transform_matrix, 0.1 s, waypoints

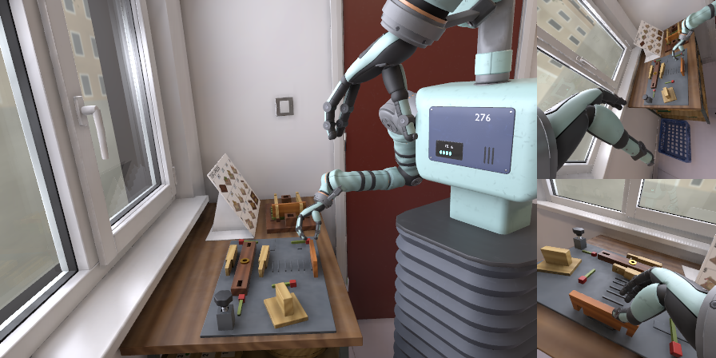R 266 -364 93, 25 49 -84, 87 -49 -3, 22, tips 12 22 104, 18 58 106, 3 54 105. L 479 139 494, 0 0 -100, -34 94 0, 81, tips 13 10 103, 18 -89 104, 3 -90 105. Base. Camera 772 461 557, -40 -88 -27, -90 43 -8
right matrix: 0.424 0.870 0.251 0.266 0.722 -0.492 0.487 -0.364 0.547 -0.025 -0.837 0.093; gripper: 0.022; thumb: 0.012 0.022 0.104; index: 0.018 0.058 0.106; middle: 0.003 0.054 0.105
left matrix: -0.940 -0.341 -0.002 0.479 -0.341 0.940 0.001 0.139 0.001 0.002 -1.000 0.494; gripper: 0.081; thumb: 0.013 0.010 0.103; index: 0.018 -0.089 0.104; middle: 0.003 -0.090 0.105
base: 0.000 0.000 0.000

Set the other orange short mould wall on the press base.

right matrix: 0.338 0.920 0.198 0.275 0.749 -0.390 0.536 -0.336 0.570 -0.032 -0.821 0.084; gripper: 0.021; thumb: 0.012 0.022 0.105
left matrix: -0.940 -0.341 -0.002 0.479 -0.341 0.940 0.001 0.139 0.002 0.002 -1.000 0.494
